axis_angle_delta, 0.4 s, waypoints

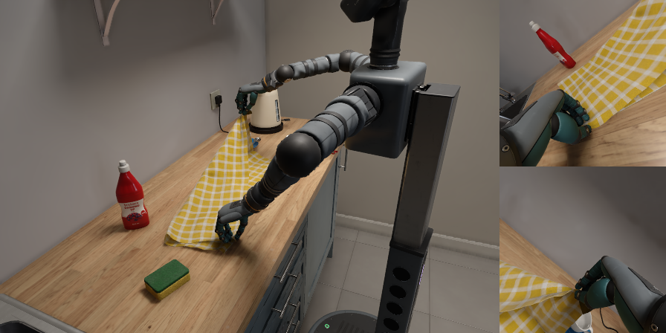R 592 -82 221, 34 11 -93, 89 29 36, 0, tips 15 36 125, 21 50 126, 4 51 125, -12 47 122, -28 49 109. L 320 354 17, 9 2 -100, -93 -36 -9, 6, tips 15 -34 125, 21 -55 125, 4 -55 125, -12 -57 121, -28 -55 110. Camera -202 962 639, 53 -72 -45, -82 -58 -4

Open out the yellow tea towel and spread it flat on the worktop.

right position: 0.0 0.0 0.0; thumb: 0.3 2.2 -0.8; index: 0.0 -1.0 -0.4; middle: 0.0 -0.4 -0.2; ring: 0.0 0.0 0.0; little: 0.0 0.0 0.0
left position: 0.1 0.0 -0.1; rotation: 0.73 -0.66 0.15 0.1; gripper: 0.0; thumb: 0.0 -0.8 -0.1; index: 0.0 0.7 0.0; middle: 0.0 0.6 0.0; ring: 0.0 0.8 0.0; little: 0.1 0.5 0.0
